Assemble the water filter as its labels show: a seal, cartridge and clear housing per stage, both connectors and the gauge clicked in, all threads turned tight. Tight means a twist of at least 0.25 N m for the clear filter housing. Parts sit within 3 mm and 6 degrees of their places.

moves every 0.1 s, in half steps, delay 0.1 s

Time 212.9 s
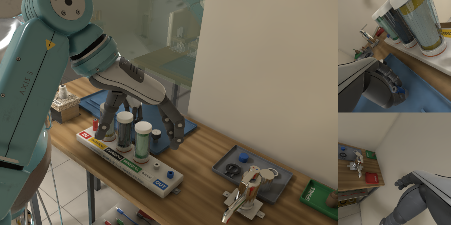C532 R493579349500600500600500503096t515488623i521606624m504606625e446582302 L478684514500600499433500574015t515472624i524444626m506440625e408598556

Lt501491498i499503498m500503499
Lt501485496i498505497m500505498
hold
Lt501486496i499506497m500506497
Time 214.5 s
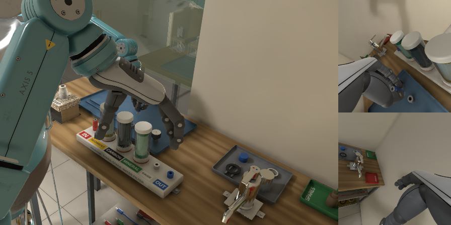C532 R493579349500600500600500503096t515488623i521606624m504606625e446582302 L485659502500600500433500574008t515467623i523448625m505441625e410594556

L545444416
L546452412
L547460410
L548468409
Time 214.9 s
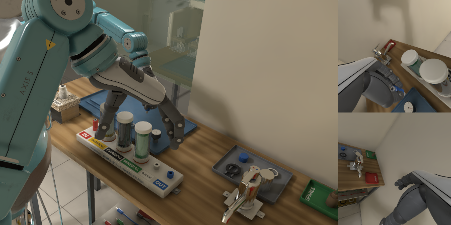C532 R493579349500600500600500503096t515488623i521606624m504606625e447582302 L494647484500600500433500574008t515467623i523448625m505441625e426590551

L550476404
L550488402t501484495m501512494
L550502404t501482494e581492430
L548524409t501480493i498508497m500514493e575496425
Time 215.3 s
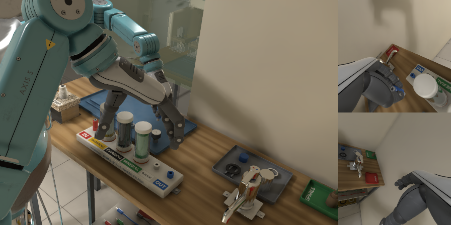C532 R493579349500600499600500503096t515488623i521606624m504606625e447582302 L504642464499600500433500574008t515467623i523448625m505441625e444587539

L546544415t502477491i498509496m499515492e565512426
L537566428t502475491
L529584442t502474490i497510496m498517492
L521596462i497509496
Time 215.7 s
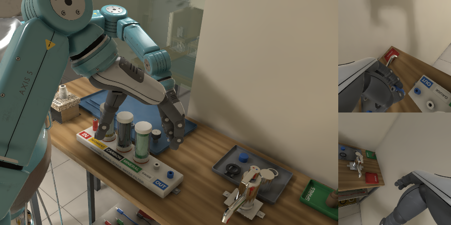C532 R493579349500600500600500503096t515488623i521606624m504606625e446582302 L514650446499600500433500574008t515467624i524450624m508441625e458589524

L513598477
L507584490e509540478
L501560496m502518490
L500532500t501479492i499506497m502517491
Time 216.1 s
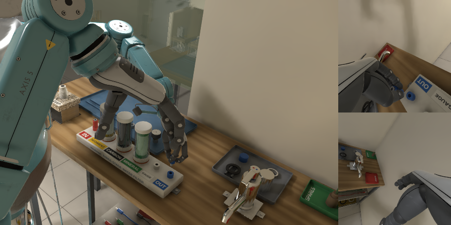C532 R493579349500600500600500503096t515488623i521606624m504606625e446582302 L517669440499600500433500574005t515466623i523450624m503441625e463600516

Lt501484495i500503499m500515492
Li500499501
Lt502483494i500498501m497516491
Lm499516492
